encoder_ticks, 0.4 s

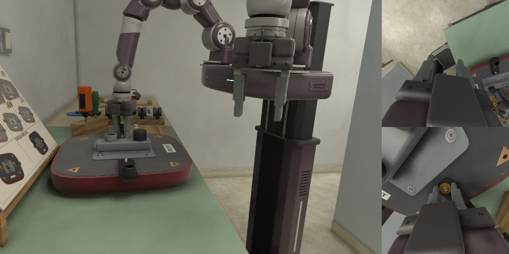R joints 3 41 38 88 1 13 -56, 423 -208 881, 0 0 -100, 79 -62 0, 29. L joints 42 15 16 119 0 29 3, 298 404 1073, 0 1 -100, 70 -71 0, 58. Torso joints 822. Base. Camera 606 806 1156, -40 -89 -23, -92 40 4
2086,2515,2482,3047,2059,2195,1410,29,2528,2221,2235,3400,2044,2380,2081,58,822,0,0,2048

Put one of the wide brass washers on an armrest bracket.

2086,2521,2483,3042,2058,2192,1410,28,2528,2221,2235,3400,2044,2381,2081,58,822,0,0,2048
